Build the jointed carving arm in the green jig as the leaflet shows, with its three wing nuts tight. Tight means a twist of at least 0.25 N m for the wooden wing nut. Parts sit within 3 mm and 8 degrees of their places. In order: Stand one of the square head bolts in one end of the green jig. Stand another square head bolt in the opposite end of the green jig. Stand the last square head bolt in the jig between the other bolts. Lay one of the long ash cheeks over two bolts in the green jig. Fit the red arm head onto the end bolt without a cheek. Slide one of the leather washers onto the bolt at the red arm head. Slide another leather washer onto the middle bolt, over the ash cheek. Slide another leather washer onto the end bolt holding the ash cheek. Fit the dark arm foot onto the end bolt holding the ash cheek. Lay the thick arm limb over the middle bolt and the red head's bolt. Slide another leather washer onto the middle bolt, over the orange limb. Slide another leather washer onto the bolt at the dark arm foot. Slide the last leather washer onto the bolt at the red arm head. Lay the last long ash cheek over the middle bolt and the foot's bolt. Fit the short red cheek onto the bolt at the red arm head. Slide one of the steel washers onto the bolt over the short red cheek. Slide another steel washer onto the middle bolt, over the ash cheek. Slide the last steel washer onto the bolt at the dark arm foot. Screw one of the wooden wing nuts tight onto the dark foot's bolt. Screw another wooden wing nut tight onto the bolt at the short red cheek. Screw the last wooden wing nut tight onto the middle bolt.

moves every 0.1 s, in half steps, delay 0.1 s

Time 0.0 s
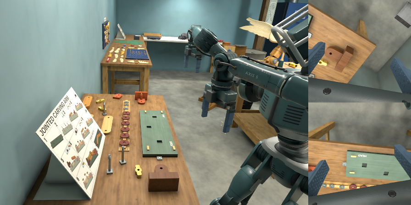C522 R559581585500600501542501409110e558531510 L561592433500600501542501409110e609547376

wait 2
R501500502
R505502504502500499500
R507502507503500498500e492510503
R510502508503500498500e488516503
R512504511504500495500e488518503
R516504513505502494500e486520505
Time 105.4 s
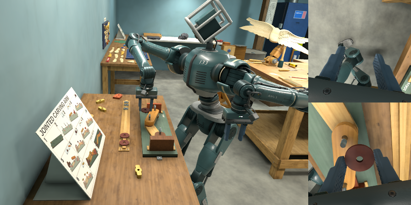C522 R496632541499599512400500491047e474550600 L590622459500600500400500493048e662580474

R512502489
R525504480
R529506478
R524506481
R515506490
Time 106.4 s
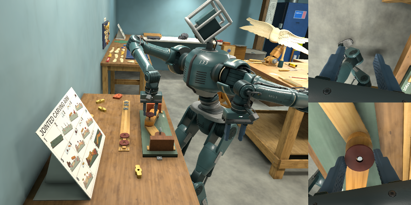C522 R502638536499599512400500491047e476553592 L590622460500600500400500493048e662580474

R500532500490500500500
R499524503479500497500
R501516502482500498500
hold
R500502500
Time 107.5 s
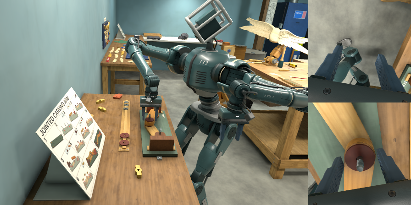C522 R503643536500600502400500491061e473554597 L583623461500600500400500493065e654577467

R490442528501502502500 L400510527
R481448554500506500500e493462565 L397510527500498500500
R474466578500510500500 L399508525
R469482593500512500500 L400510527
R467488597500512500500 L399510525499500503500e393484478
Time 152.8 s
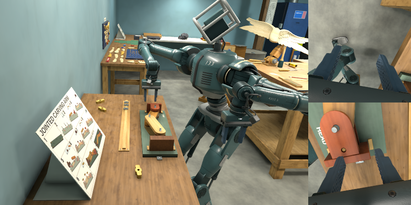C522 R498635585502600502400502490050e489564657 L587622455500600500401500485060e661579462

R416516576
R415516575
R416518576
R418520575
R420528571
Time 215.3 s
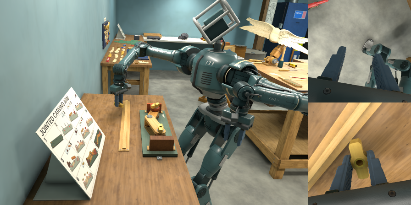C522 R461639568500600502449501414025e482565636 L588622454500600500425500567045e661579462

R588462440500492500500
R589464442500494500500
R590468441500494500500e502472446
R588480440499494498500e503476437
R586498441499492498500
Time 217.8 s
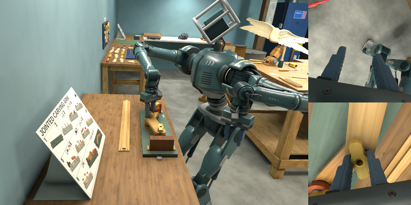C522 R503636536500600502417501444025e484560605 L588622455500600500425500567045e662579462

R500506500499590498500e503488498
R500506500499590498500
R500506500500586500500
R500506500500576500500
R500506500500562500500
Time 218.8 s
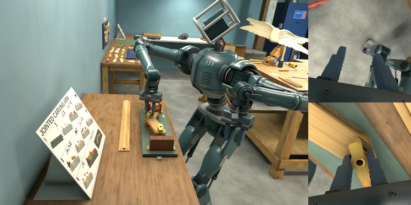C522 R503636536500600502406500535027e485557604 L588622455500600500425500567045e662579462

R500504500500500500500
hold
hold
hold
R502500503
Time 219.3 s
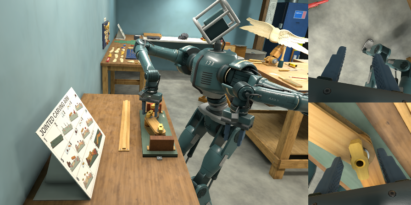C522 R503637536500600502406500535058e485557604 L588622454500600500425500567045e662579462

R521500520500492500500
R542500537500484500500
R556500529500480500500
R561500507500480500500
R550500478500480500500
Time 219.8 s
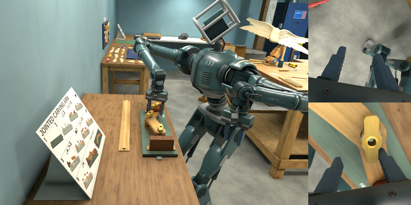C522 R513637541500600502403499522059e485556605 L588622455500600500425500567045e662579462

R537500458502478499500
R512500451501478497500e515502454
R490500449499480498500e513504462
R466500458498480501500e503512483
R449500474498480501500
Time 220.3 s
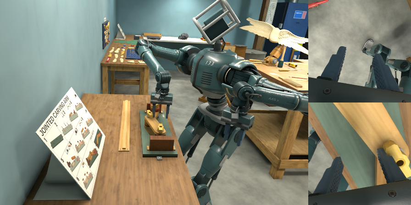C522 R515637530500600502400500503058e488557594 L588622454500600500425500567045e662579462

R443500505500480500500
R446500534500480500500
R464502554498480501500
R485502563498480501500
R509500564501480502500
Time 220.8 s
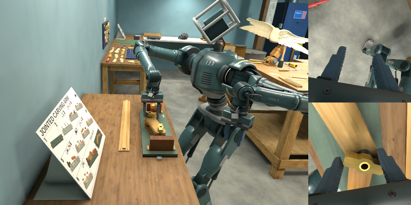C522 R504637538500600501401500484058e483559607 L588622454500600500425500567045e662579462

R528500556503480501500
R549502532502480499500
R558502507502480499500
R551500480500480500500e509494460
R536500461500480500500e511496452
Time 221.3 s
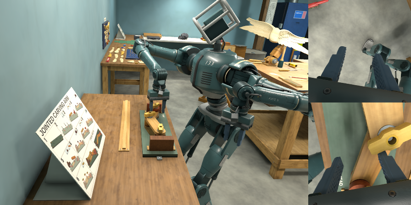C522 R515637544499600502406500465059e484557607 L588622455500600500425500567045e661579462

R514500449499480498500e510504454
R493500447499480498500
R466500458500480500500
R445498477500480500500
R439498503500480500500
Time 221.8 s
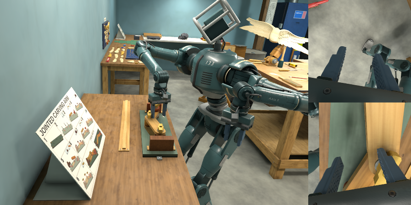C522 R511637533500600502415501448058e485560599 L588622454500600500425500567045e662579462

R443500529498480501500
R456502549498480501500
R474502561500480500500
R501500562501480502500
R527500554501480502500
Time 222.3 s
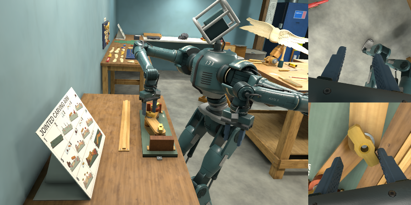C522 R502637546500600501426501433059e482560614 L588622454500600500425500567045e662579462

R546500532500480500500
R554500504502480499500e504492481
R551500480502480499500e507492457
R538500464500480500500
R517500450500480500500
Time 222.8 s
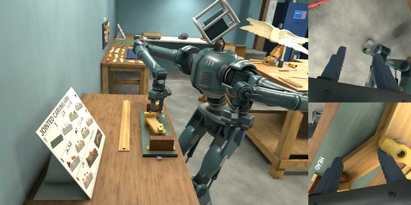C522 R514637546500600502440501420058e483559609 L588622454500600500425500567045e662579462

R493500444500480500500
R465500456500480500500
R443500473499478498500
R434500499499480498500
R437500521498480501500
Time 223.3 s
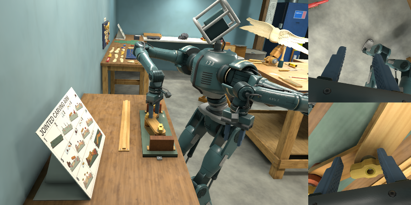C522 R505637537501600502457502410058e483562605 L588622454500600500425500567045e662579462

R449500542499480503500
R468500556501480502500
R498500557500480500500
R525502551500480500500e500488539
R546502532501480502500e502486513
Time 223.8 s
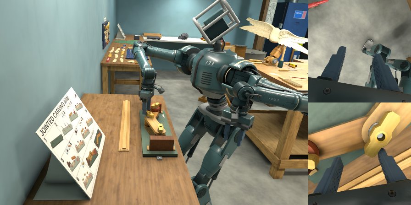C522 R501638551500600501477501403059e481561619 L588622455500600500425500567045e662579462

R554500509501480502500
R551500482502480499500
R541500465501480497500
R518500449500480500500
R491500444500480500500
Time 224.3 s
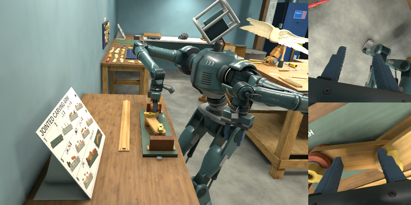C522 R510638545499600502493502400058e482561610 L588622455500600500425500567045e661579462

R464500454499480498500
R448500470499480498480
R462500480498488501500
R487500485499504503500
R499500491501538502500
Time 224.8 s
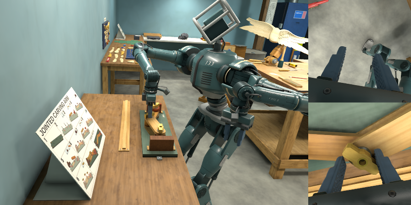C522 R502638536500600501505501400040e483563606 L588622454500600500425500567045e661579462

R499500498500574500500
R498500501500594500500e502488499
R498500501500600500500
R500500500500602500500
R500500500500598500500
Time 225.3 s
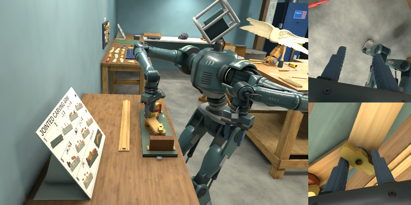C522 R502638536500600502430501429038e483561605 L588622454500600500425500567045e662579463

R500500500500586500500e503486498
R500500500500568500500
R500500500500538500500
hold
R499500498498502501500
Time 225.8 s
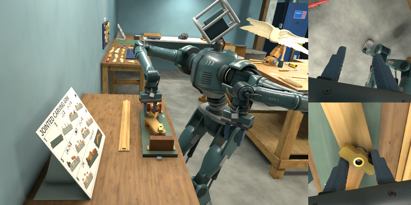C522 R502638536500600502404501471039e484559605 L588622455500600500425500567045e662579463

hold
hold
R499500498500546500500
R501500497500582500500
R501500497500562500500
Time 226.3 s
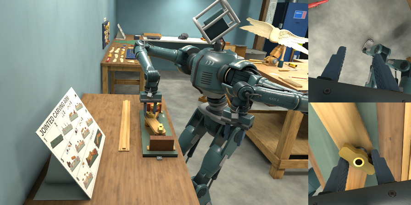C522 R502638537500600502400500500039e484559604 L588622455500600500425500567045e662579463

hold
R499500498500508500500
hold
hold
R499500498500504500506
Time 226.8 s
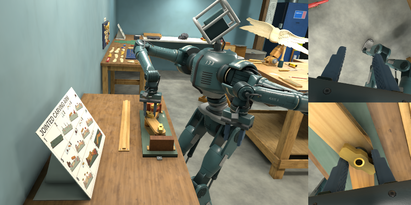C522 R502638536500600502400500510040e484558604 L588622455500600500425500567045e662579463

hold
hold
hold
R501496502500500500524
R500474507
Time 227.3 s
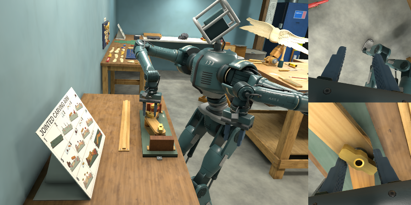C522 R502637536500600502401500511055e484558604 L588622454500600500425500567045e662579463

R496452519
R491460557
R485480592e494480594
R482490609498500501500e497488613
R482492612e505494618
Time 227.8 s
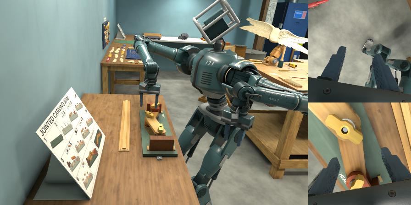C522 R499629554500600501401500511070e483553624 L588622455500600500425500567045e662579463

R482492612
R482492612
R482492612
R482494612
R480492613501500502500
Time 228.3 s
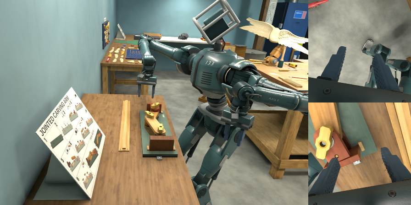C522 R495627584500600500401500511070e490557657 L588622454500600500425500567045e662579463

R480492613
R480492613
R480492613
R480492613
R481492614
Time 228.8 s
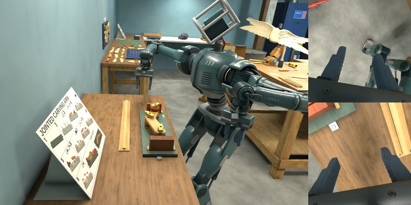C522 R490624614500600500401500511070e512572686 L588622454500600500425500567045e662579463

R482492612501502502500e594572552
R483494603
R486496579503500501500
R491496554
R495496528
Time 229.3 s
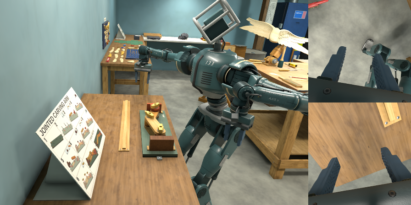C522 R487623637500600499401500511070e531586695 L588622454500600500425500567045e662579462

R497500509
hold
hold
hold
hold
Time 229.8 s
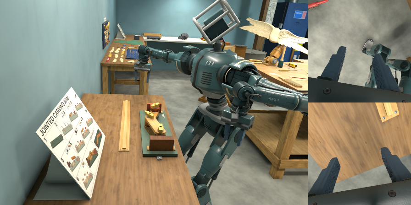C522 R486623638500600500401500511070e531587695 L588622454500600500425500567045e662579462

hold
hold
hold
hold
hold
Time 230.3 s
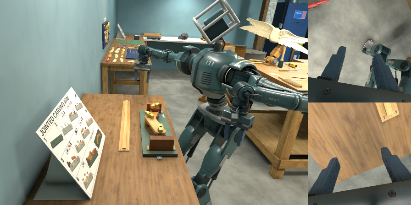C522 R486623638500600500401500511070e531587695 L588622454500600500425500567045e662579462

done
